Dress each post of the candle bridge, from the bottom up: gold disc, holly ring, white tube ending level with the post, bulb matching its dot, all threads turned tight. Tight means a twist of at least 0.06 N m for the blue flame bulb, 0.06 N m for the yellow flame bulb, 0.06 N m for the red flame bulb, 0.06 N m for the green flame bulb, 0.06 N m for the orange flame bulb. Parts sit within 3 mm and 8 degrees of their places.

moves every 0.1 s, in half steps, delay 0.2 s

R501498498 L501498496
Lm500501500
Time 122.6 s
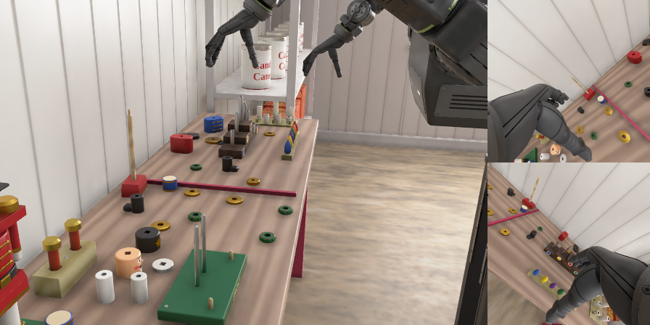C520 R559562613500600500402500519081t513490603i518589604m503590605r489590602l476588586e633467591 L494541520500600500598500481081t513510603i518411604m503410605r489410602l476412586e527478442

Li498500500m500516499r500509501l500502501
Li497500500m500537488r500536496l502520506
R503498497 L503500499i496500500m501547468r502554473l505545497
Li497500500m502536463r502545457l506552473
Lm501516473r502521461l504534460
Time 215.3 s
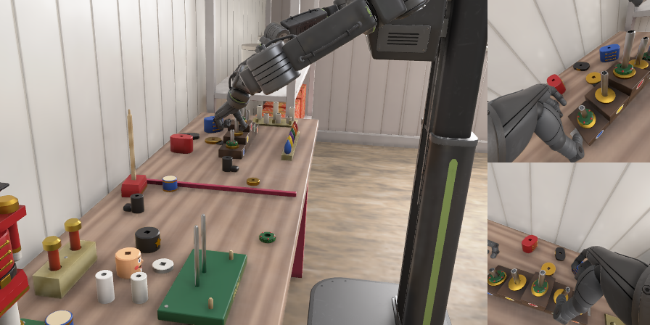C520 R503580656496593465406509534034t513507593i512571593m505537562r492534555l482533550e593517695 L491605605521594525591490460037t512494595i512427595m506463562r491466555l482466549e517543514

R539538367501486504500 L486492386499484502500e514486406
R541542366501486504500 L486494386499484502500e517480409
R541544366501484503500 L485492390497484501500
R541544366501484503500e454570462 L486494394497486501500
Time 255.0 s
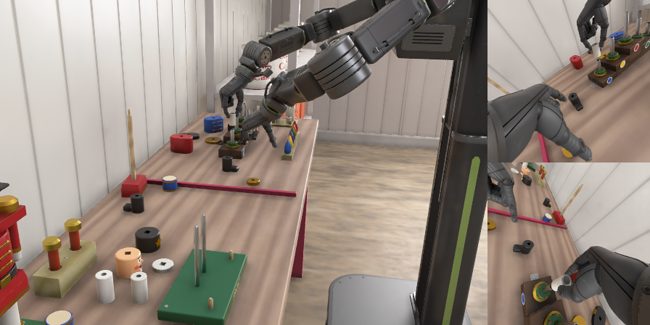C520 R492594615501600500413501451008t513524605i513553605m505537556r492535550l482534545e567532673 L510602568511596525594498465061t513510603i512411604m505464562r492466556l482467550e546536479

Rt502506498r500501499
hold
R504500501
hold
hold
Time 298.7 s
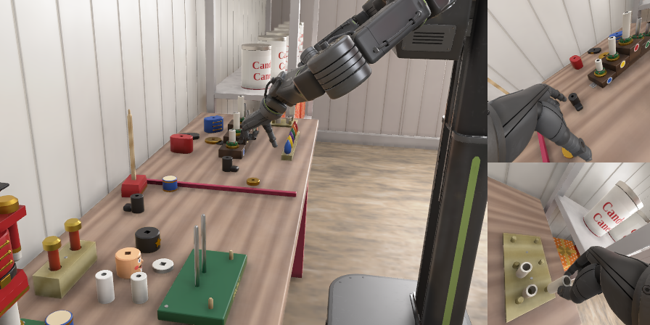C520 R548606716500600500452500588008t512524604i513552606m505537556r492534550l482534545e621517701 L510602568511596525594498465061t513510603i512411604m505464562r492466556l482467550e546536479

R433454422499474502500
R420446409499466502500
R416444403499462502500
R414442403499460502500
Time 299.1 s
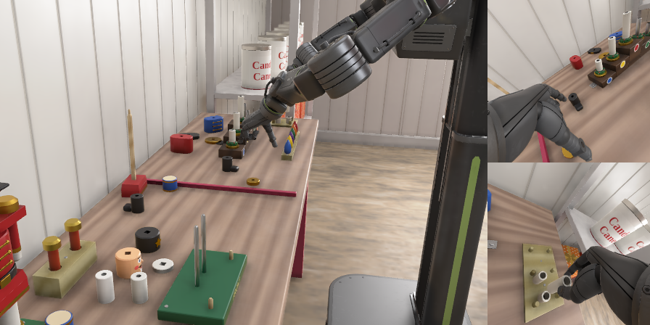C520 R538600705500600500441500581008t512524604i513552606m505537556r492534550l482534545e617518701 L510602568511596525594498465061t513510603i512411604m505464562r492466556l482467550e546536479

R414442401499458502500
R414442401500458500500t502507499r500501499
R414440401499458502500
R414440403499460502500e432514484
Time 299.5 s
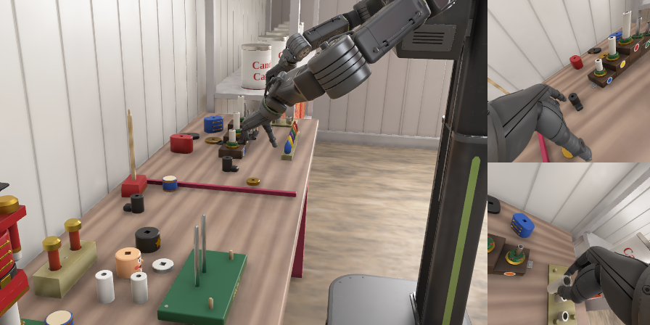C520 R526592691500600500426500567008t512524604i513552606m505537556r492534550l482534545e612520700 L510602568511596525594498465061t513510603i512411604m505464562r492466556l482467550e546536479

R414442401499460502500e426508482
R416448403499464502500e419510476
R421456407499466502500
R436478425499476502500
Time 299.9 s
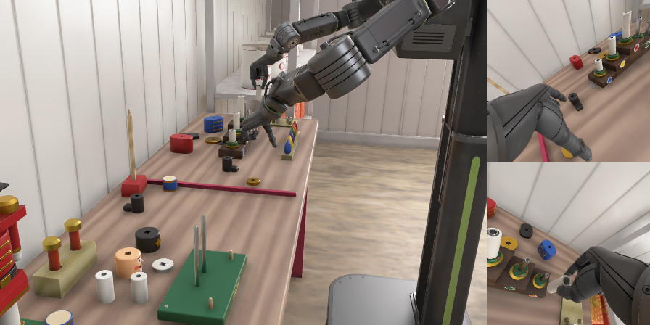C520 R510582673499600500411500546008t513523605i513552606m505537556r492535549l482534545e598523697 L510602568511596525594498465061t513510603i512411604m505464562r492466556l482467550e546536479

R454498447500484500500
R476510469
hold
R499502496
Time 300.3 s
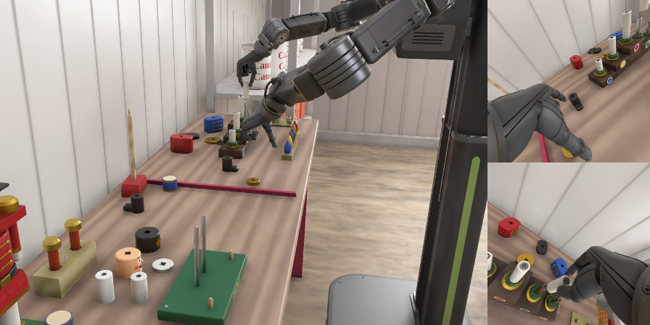C520 R501580663500600499407500536008t513523605i513552606m505537556r492535549l482534545e589526692 L510602568511596525594498465061t513510603i512411604m505464562r492466556l482467550e546536479

R503498499499500502500
hold
Rt500508498
hold
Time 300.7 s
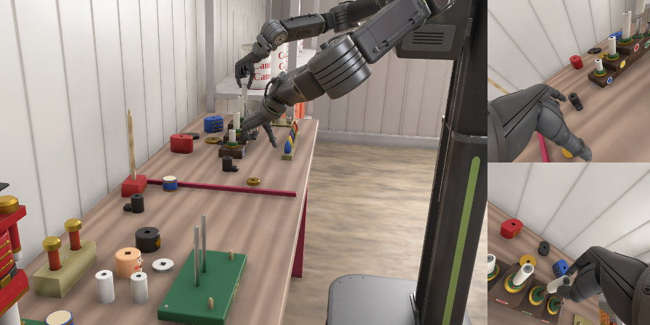C520 R501580662499600499406499535008t513523605i513552606m505537556r492535549l482534545e589526692 L510602568511596525594498465061t513510603i512411604m505464562r492466556l482467550e546536479

hold
hold
hold
hold
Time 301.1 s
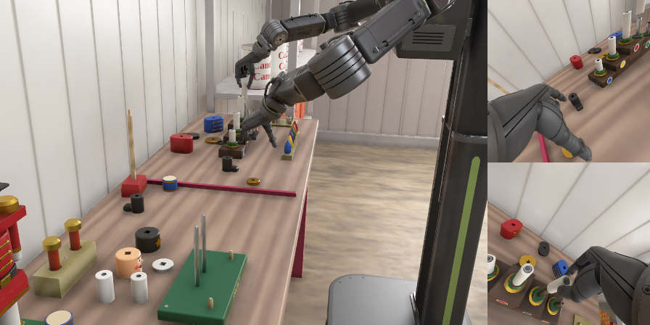C520 R501580662499600499406499535008t513524605i513552606m505537556r492535549l482534545e589526692 L510602568511596525594498465061t513510603i512411604m505464562r492466556l482467550e546536479

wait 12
R502510501501500498500
R501518503499500496500
R501524503
R499522502
R500522500
R502524501
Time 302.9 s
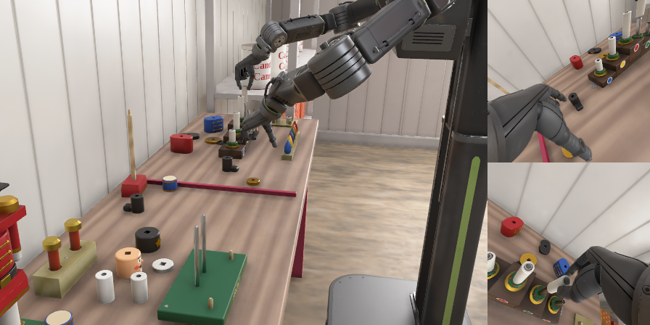C520 R501583663501600499406501535008t513524605i513552606m505537556r492535549l482534545e588527692 L510602568511596525594498465061t513510603i512411604m505464562r492466556l482467550e546536479

R503540499
R503558499
R503564499
R502558501
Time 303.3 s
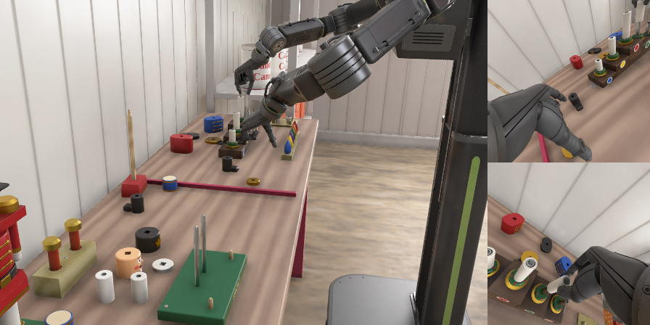C520 R501587663501600499407501535008t513524605i513552606m505537556r492535549l482534545e588528691 L510602568511596525594498465061t513510603i512411604m505464562r492466556l482467550e546536479

R503538499
R503518499
R503506499
hold
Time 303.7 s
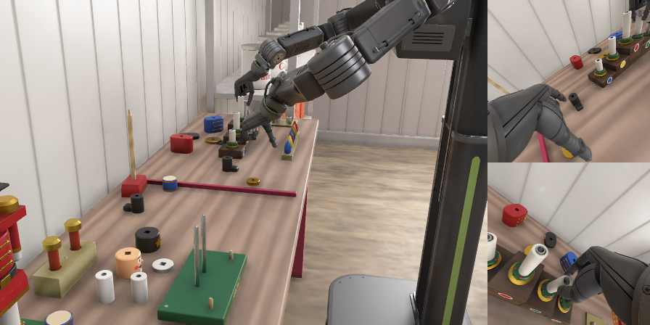C520 R501597663501600499406501535008t512524605i513552606m505537556r492535549l482534545e588533689 L510602568511596525594498465061t513510603i512411604m505464562r492466556l482467550e546536479

hold
hold
hold
R502500501
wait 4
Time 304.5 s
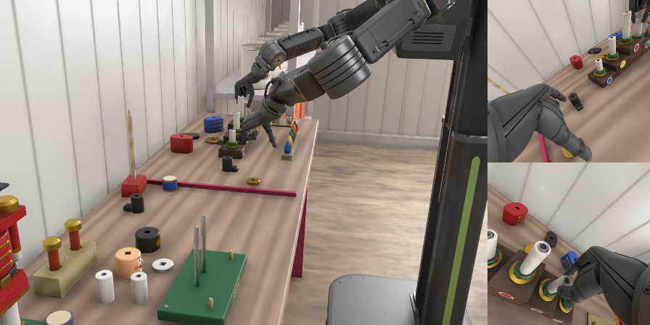C520 R501597663501600499406501535009t513523605i513552606m505537556r492535549l482534545e588533689 L510602568511596525594498465061t513510603i512411604m505464562r492466556l482467550e546536479

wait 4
R502498501t500505499i501494499
Rt500502500i500498500
Rt500499500i500501500
R503496503t500499500i500501500
R511490512500502500500t500498500i500502500
R521486526500506500500t500498500i500503500
R541492549502514501500t500494499i499508499m500500501r500500501l500500501
R559504572502522501500t500492499i499510499m500500502r500499503e551478529
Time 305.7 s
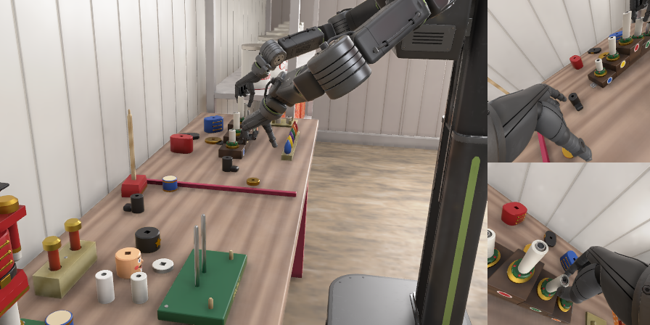C520 R502596665501600499407501536012t513521605i513554606m505537556r492535549l482534545e589532690 L510602568511596525594498465061t513510603i512411604m505464562r492466556l482467550e546536479

R572518589502530501500t500495499r500499504e560478530
R578526597500534500500t500498500i500503500m500500502r500499504l500500501
R581530600500538500500m500500504l500500501
R581530600502540501500m500500504l500500501
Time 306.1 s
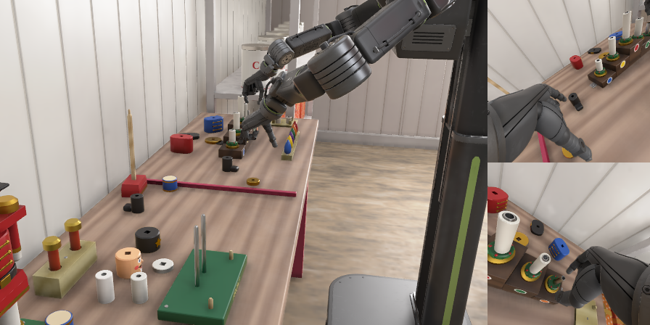C520 R512598678500600499413501550023t512515604i512564605m505537558r492534553l482534546e598529695 L510602568511596525594498465061t513510603i512411604m505464562r492466556l482467550e546536479

R579530599502540501500r499500501l500500501
R580532597502538501500l500499503
R577536594502536501500m500500501r500500501
R571542586502532501500
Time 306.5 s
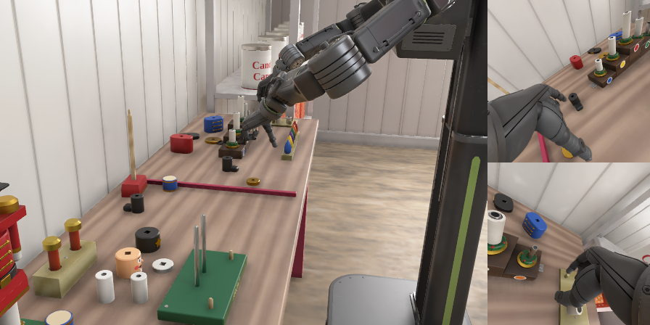C520 R523603693500600499424500566023t512515604i512564606m505537562r492534555l482534547e606527697 L510602568511596525594498465061t513510603i512411604m505464562r492466556l482467550e546536479

R554544566502522501500
R536542543
R519528521
R508514507501502498500
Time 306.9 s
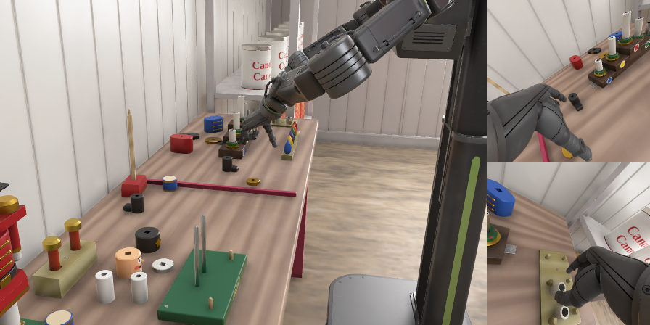C520 R534611707499600500437500577022t512515604i512564606m505536562r492534555l482533550e612526698 L510602568511596525594498465061t513510603i512411604m505464562r492466556l482467550e546536479

hold
hold
hold
hold
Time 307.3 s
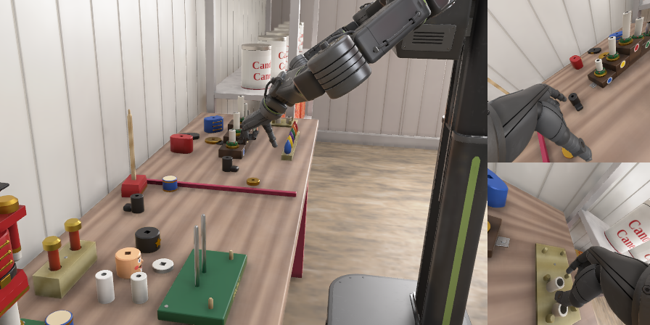C520 R535613708500600500437500578022t512515604i512564606m505536562r492534555l482533550e612527698 L510602568511596525594498465061t513510603i512411604m505464562r492466556l482467550e546536479

hold
hold
hold
hold
hold
R501498498
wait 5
R501510496t500502500i500497500
R500522494t500505500i500494500
R500526494i500494500
R499520496t500505500i500493500
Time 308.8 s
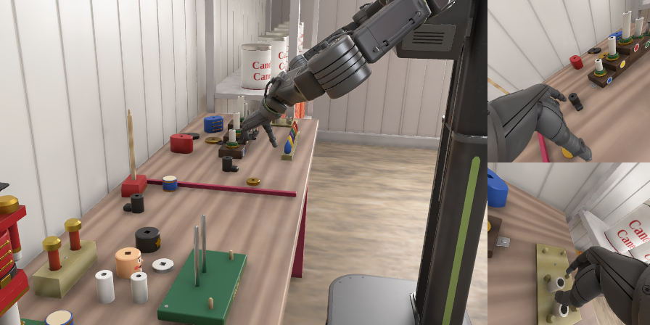C520 R535614708500600500437500578020t512517604i513561606m505536562r492534555l482533550e612528698 L510602568511596525594498465061t513510603i512411604m505464562r492466556l482467550e546536479

Rt500504500i500493500
Rt500504500i500493500
Rt500504500i501493500
Rt500502500i501496499
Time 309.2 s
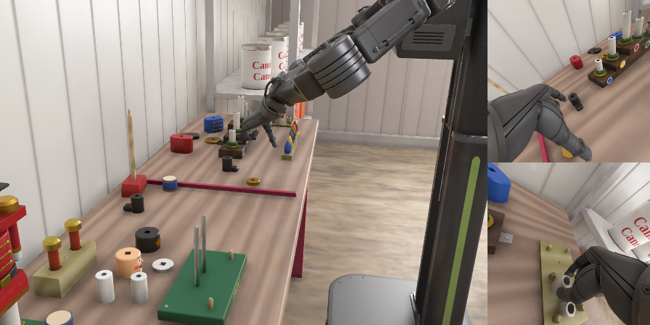C520 R534617707500600500437500578011t513522605i513553606m505536562r492534555l482533550e611530697 L510602568511596525594498465061t513510603i512411604m505464562r492466556l482467550e546536479

Rt500504499i501494498m500500499
Rt501506498i501493497m500500497r500500498l501500498
Rt501508498i501492498
Ri501493498m500500497r500500497
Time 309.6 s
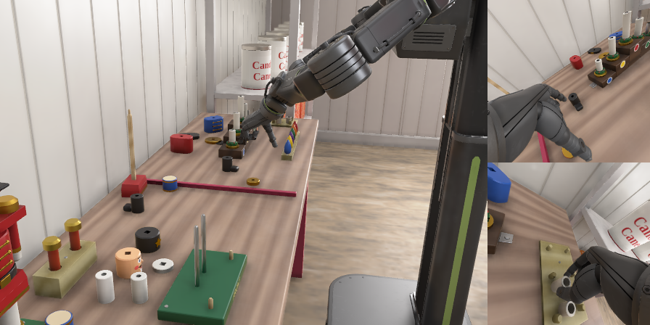C520 R534617707500600500437500578010t513522605i513551605m505537561r492534555l482533550e611530697 L510602568511596525594498465061t513510603i512411604m505464562r492466556l482467550e546536479

R501496498m500500497l500500498
R501492498r500500498l500500498
R503482499
R503472499m500500498r500500498l500501498
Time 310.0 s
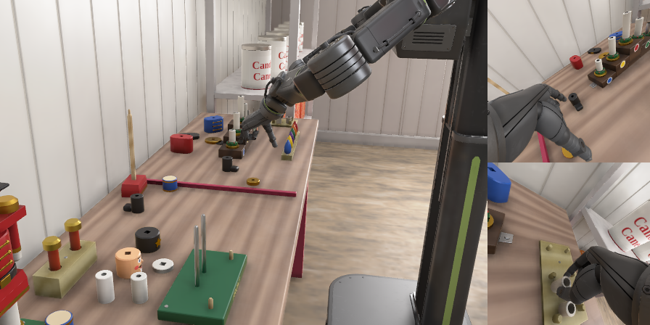C520 R534617707500600500437500578009t513522604i513551606m505537558r492534552l482533547e611529697 L510602568511596525594498465061t513510603i512411604m505464562r492466556l482467550e546536479

R503466499
R501464498
R503472499r499501499e502480507
hold
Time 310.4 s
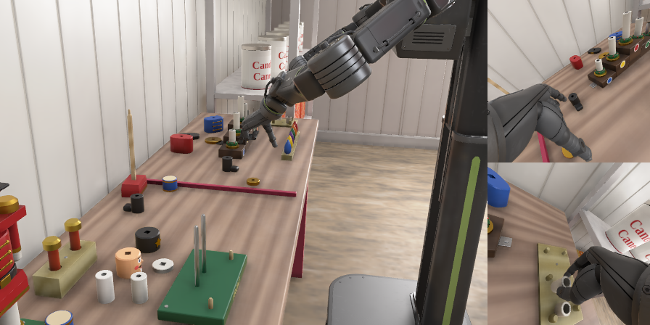C520 R534613707500600500437500578009t513522604i513550605m505537556r492534550l482534545e612528698 L510602568511596525594498465061t513510603i512411604m505464562r492466556l482467550e546536479

hold
hold
R501498498
hold
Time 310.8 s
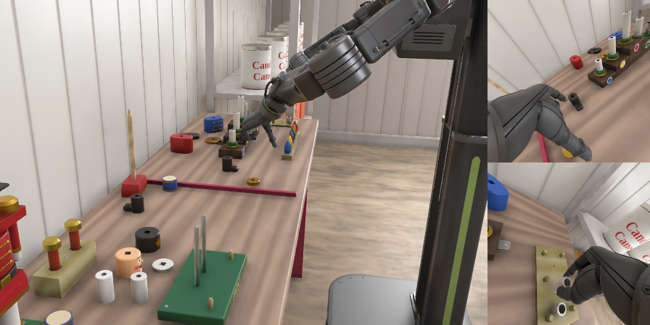C520 R534610707500600500437500578009t513522604i513550605m505537556r491534550l482534545e612525699 L510602568511596525594498465061t513510603i512411604m505464562r492466556l482467550e546536479

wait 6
R499496497499498502500
R489490488500496500500
R476480476500492500500
R455468456503486499500
R439456440503480499500
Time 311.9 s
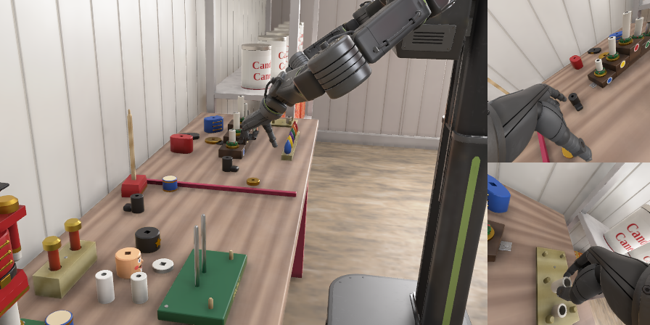C520 R533609706500600500436500577009t513522604i513550605m505537556r491534550l482534545e612525699 L510602568511596525594498465061t513510603i512411604m505464562r492466556l482467550e546536479

R426448430503474499500
R420442424501470498500
R418442423501470498500
R418442423501470498500
